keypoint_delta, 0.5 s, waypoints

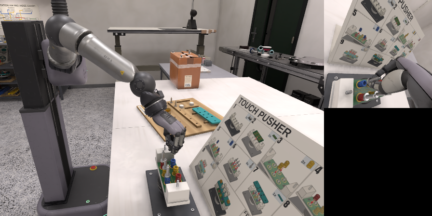R 38 342 505, 0 100 0, 85 0 -53, 0, tips 12 31 105, 14 48 106, 6 37 58, -8 34 52. Base. Camera 1220, 1 39 92, 100 -2 0

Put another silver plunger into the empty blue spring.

R500503498496500502504499497t500505499i500496499m500500501r500500500 B500500500
